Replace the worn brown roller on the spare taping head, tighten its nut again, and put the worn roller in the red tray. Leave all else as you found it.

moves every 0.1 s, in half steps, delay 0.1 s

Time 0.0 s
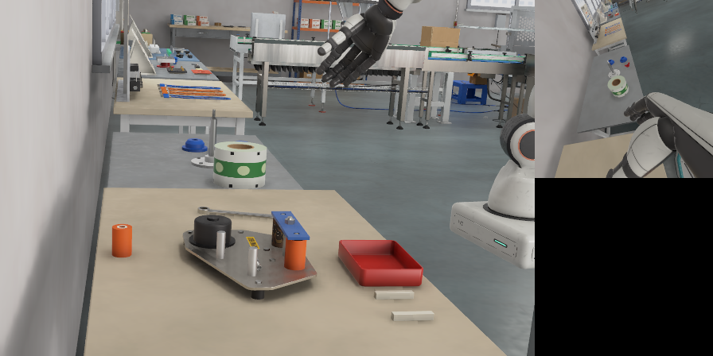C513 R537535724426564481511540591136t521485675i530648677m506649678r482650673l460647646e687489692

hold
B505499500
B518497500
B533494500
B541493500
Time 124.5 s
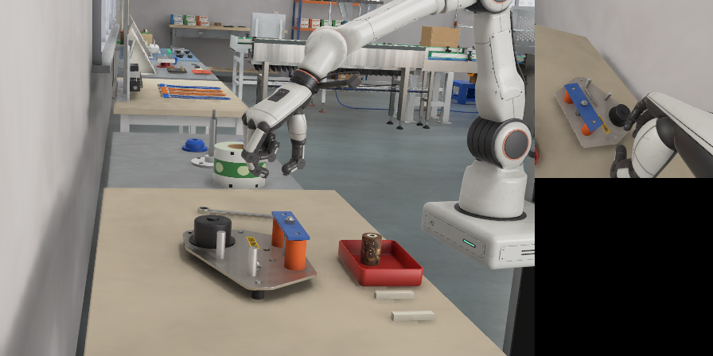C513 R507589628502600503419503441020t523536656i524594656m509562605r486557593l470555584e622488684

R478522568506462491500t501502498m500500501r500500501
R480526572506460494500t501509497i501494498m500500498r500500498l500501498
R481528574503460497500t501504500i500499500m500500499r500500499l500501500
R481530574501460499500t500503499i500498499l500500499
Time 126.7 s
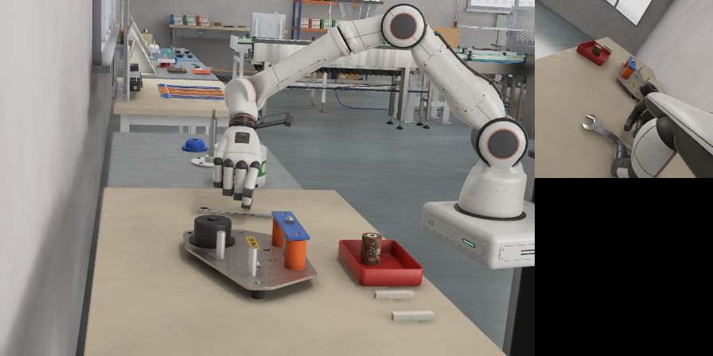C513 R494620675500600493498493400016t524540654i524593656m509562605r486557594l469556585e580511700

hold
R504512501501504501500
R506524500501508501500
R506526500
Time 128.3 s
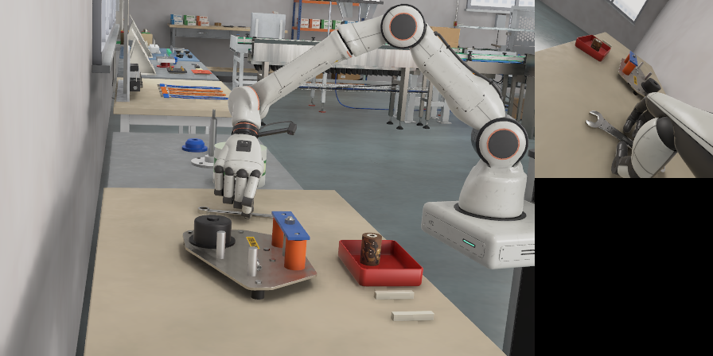C513 R495625675499600493494493400011t524544654i524590657m509562605r486557594l469556585e580511700

Ri501494499
Rt500502501i501495500
Rt500502500i500495500
Rt500503500i500495500
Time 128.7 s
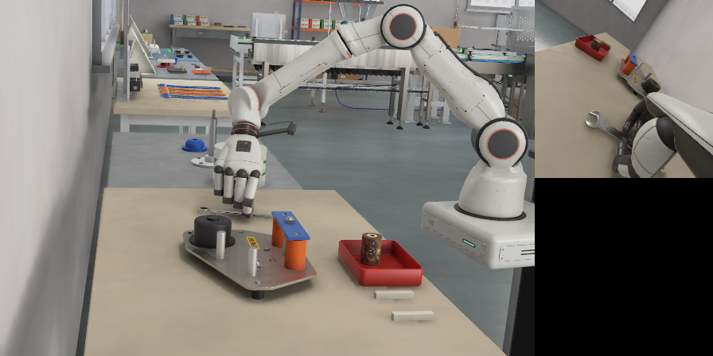C513 R494625675499600493494493400005t524546654i526584657m509562605r486557594l469556585e580511700

Rt500504500i500495500
R503500500t501500500i500499499
R503502500t501502499i501497498m500500498r500500498l501500498
Rm500499495r500500496l501501496
Rt501504499i501496498r500500496
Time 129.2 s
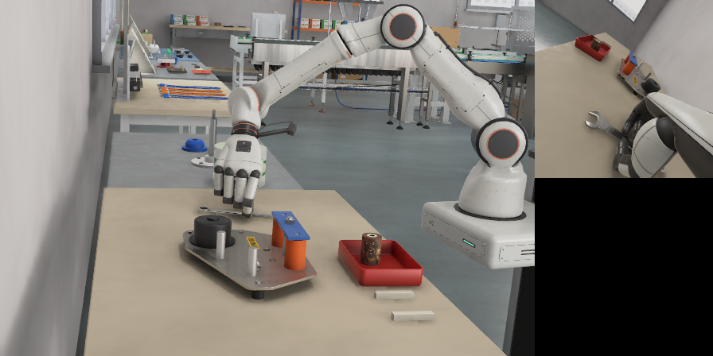C513 R494625675499600493494493400003t524547654i526581657m509562605r486557593l470556584e580511700

Rm500500495r500500496l501501496
Ri500496499m500500495r500500496l500501497
Rt500503499r500500496l500501497
Rm500501496r500501496l500501497
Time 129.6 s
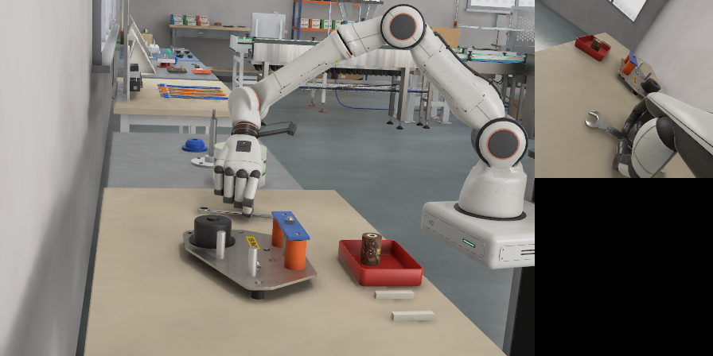C513 R494625675499600493494493400002t524548654i526581656m509561598r486557588l470557579e580511700

hold
hold
R503492500m500501499r499502498l500500499
R503482500
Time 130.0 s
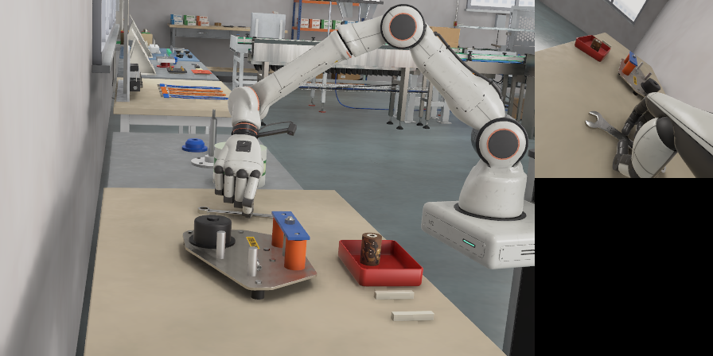C513 R495625675499600493494493400003t524548654i526581657m509562594r486558584l469558576e580511700

R504474496t501504499i501496498
R508470491t501505499i501495498m500500498r500501499l501500499
R519462477m500501497r500501498l501501498
R531454460500502500500
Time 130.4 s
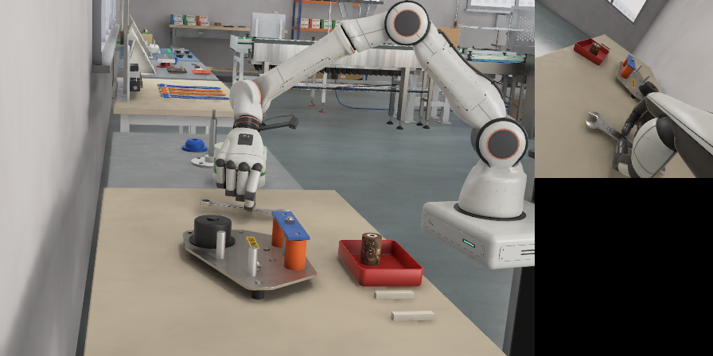C513 R496620674499600493494493400002t525548655i526580657m509563592r486560582l469558575e582509700

R544450440t500505498m500501498r500501498l500501498
R558452426500502500500
R564456417501502499500
R567458411
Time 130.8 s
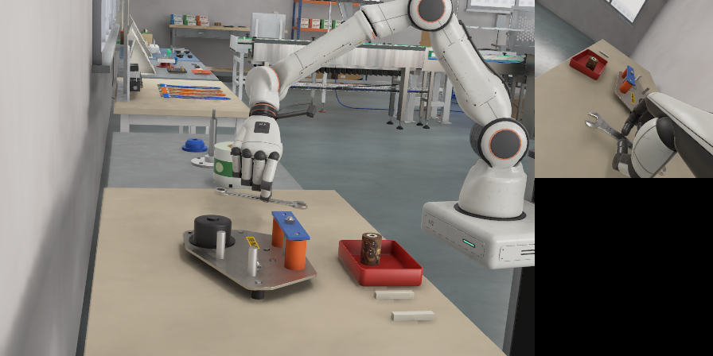C513 R506610660499600493492493401003t525548655i526580657m509564590r486561580l469559573e593500695

R569464408499502499500
R571468410
R571470410497502500500
R569470408
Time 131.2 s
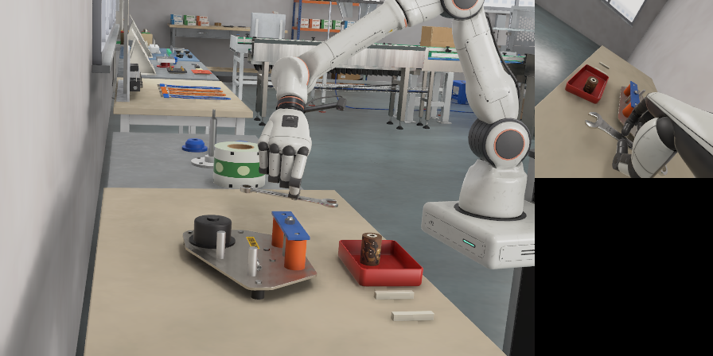C513 R519604642499600494491494401003t525548655i526580657m509564590r486561580l469559573e607492688

R569474408499502499500
R571478407499504499500
R571482410
R571484410499502501500
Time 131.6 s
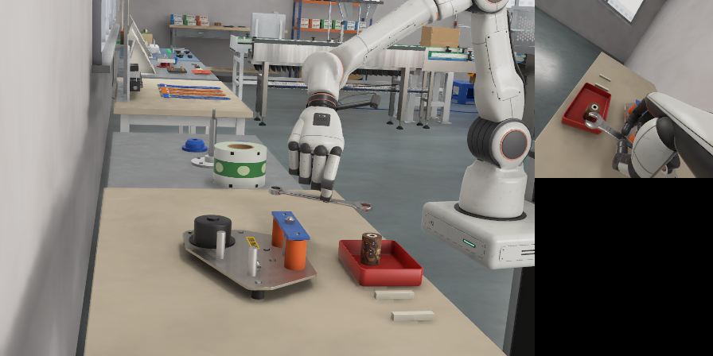C513 R536598619499600494488494401003t525548655i526580657m509564590r486561580l469559573e620488685

R571488407497502500500
R571492407497502500500
R569502408497502500500
R568510413497502500500
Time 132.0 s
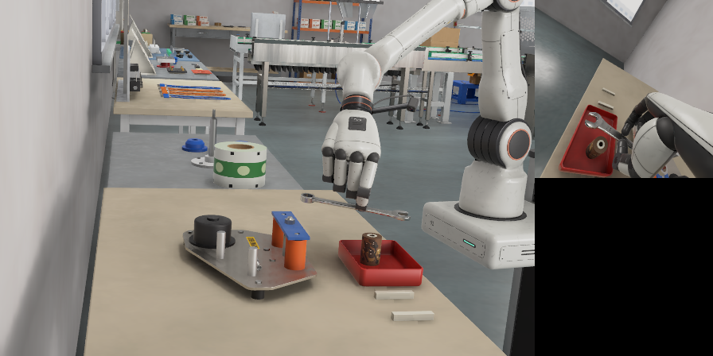C513 R551597598499600495487494401003t525548655i526580657m509564590r486561580l469559573e628486683

R556524428497502500500
R540532447
R525534469
R512528484
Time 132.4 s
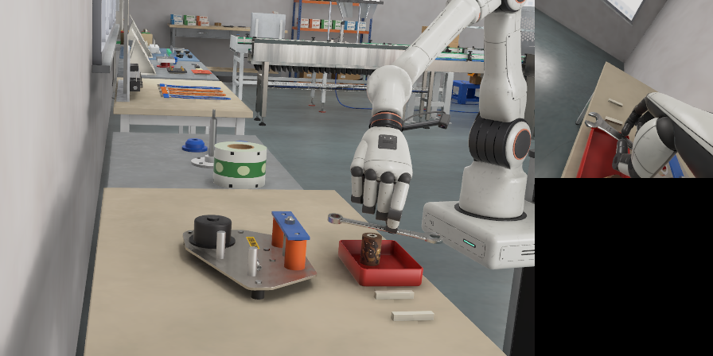C513 R562603584499600495486495401003t525549655i526580657m509564590r486561580l469559573e629487680

R503514497
hold
hold
R500498503
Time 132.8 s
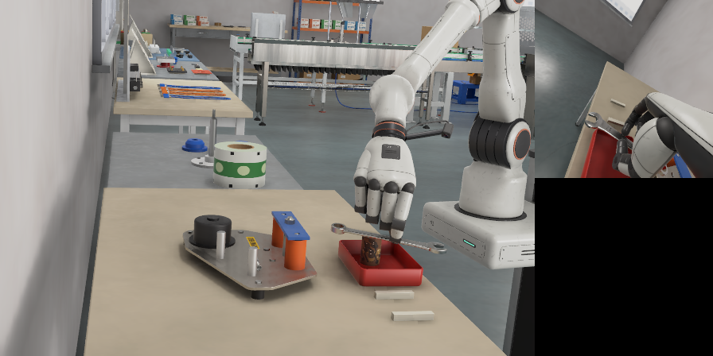C513 R563606582499600494486494401003t525549655i526580657m509564590r486561580l469559573e627487678

R500500503t499506497i501493496
R500504506494498497500t500511495i502489494m500499501r500500501l501499501
R499508507490496493500t501515493i503485491
R497514509489494492500m500499500r499500500
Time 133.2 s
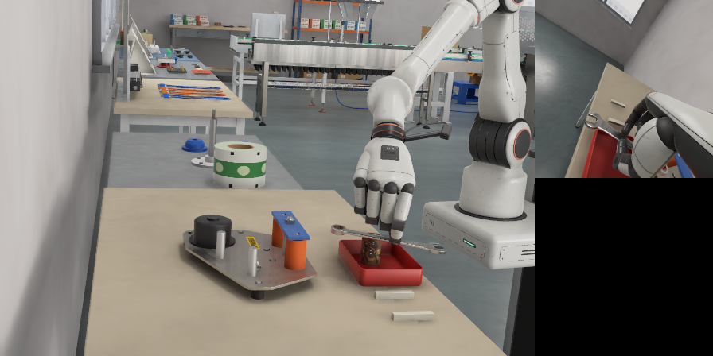C513 R563607582500600491487491401002t525549655i526580657m509564590r486560581l469559573e627487678

R496518507489494492500t501516493i503484491m500501499r499501499l500501499
R497518506493496493500r499501498
R499518504496498496500
R500518503
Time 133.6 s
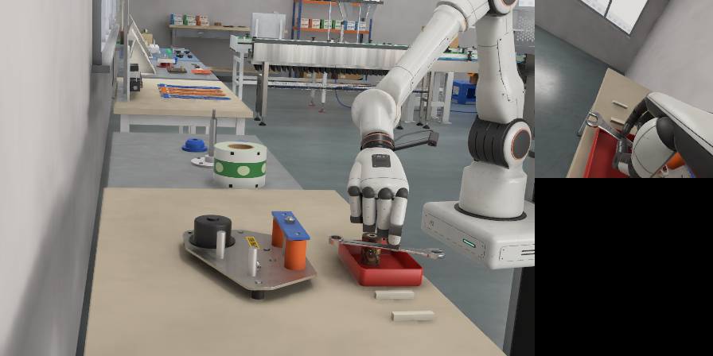C513 R562610583506599485490485402002t525549655i526581658m509564590r485561580l469559573e622489676

R501518504
R503516503
R501516501t500511495i503487493
Rt500504499i501495498
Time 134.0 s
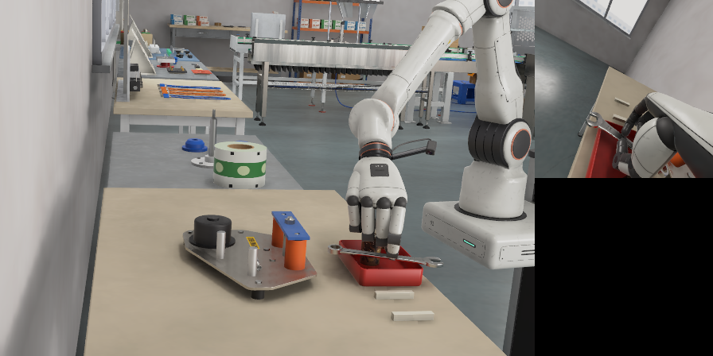C513 R562615583507598484490485402002t525549655i526581658m509564590r485561580l469560572e619490674

R500502503t500499500i500501500
Rt500498500i499502500
Rt500498500i499503500
R501500501t500497500i499503500
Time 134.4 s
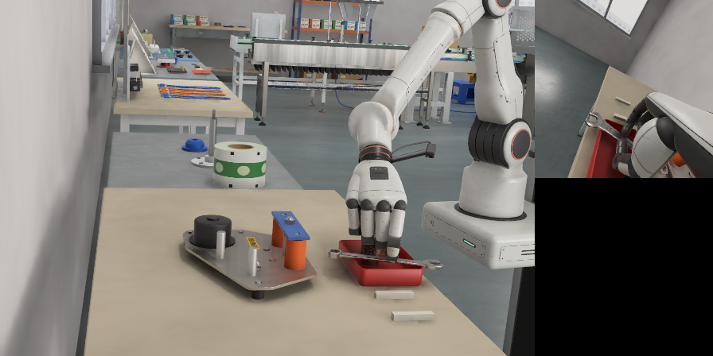C513 R562616583507598484490485402004t525548655i525582658m509564590r485561580l469560572e618490673

Rt500494500i499508499m500498506r500497504l501497503
Rt499491501i499510499m500499508r501496505l500498504
Rt499494500i499508499m500500508r500498509l501497508
Rm500500508r500499506l501500505
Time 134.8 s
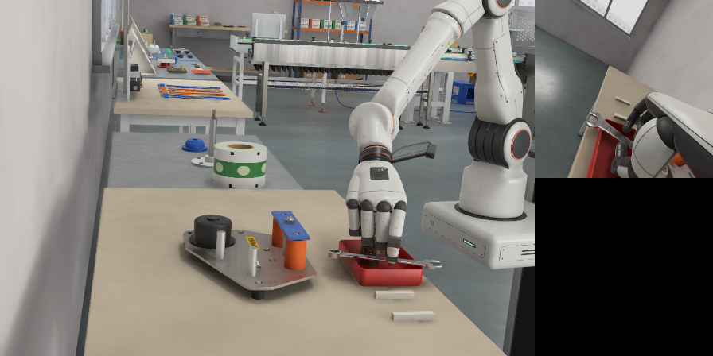C513 R562616583506598484490485402012t525542655i525589657m509563595r486558583l469557575e618490673

Rm500499507l501500503
R500498503m499499506r500500503l501500502
R500498506r500500503l500500502
Rt500501499r500500503l500500502
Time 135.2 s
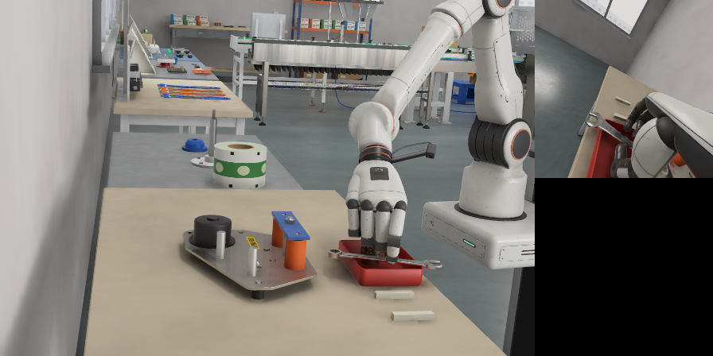C513 R562616583506599484490485402017t524539655i524593657m509562604r486557589l469557580e618490673

R500498503m500500501r500500503l500500502
Rt500501500
hold
R501490501l501499501
R500478503
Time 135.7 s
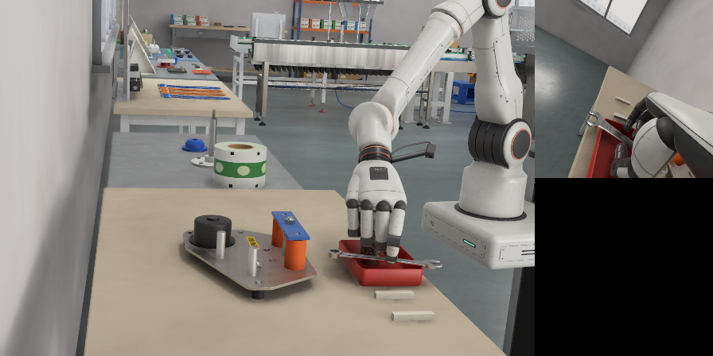C513 R562616583506598484490485402016t524540654i524594657m509562605r486557593l469556583e618490673

R500464503
R501452501
R497448503503502503500
R487454504510504507500
